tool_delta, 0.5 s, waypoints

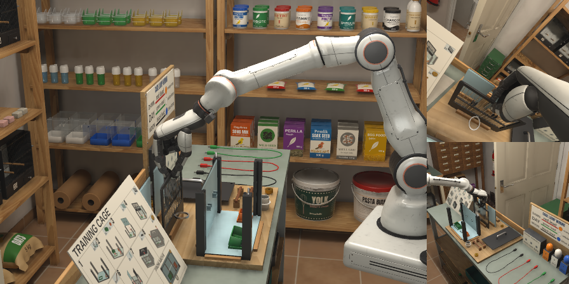R -125 681 1721, -6 100 1, -98 -6 17, 0, tips 22 57 176, 34 76 178, 9 76 178, -14 58 82, -31 58 74. Base. Camera 889, 0 32 95, 100 1 0

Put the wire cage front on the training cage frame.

R501503395500500500500t505537482i495481492m498481490r500502498l500501498
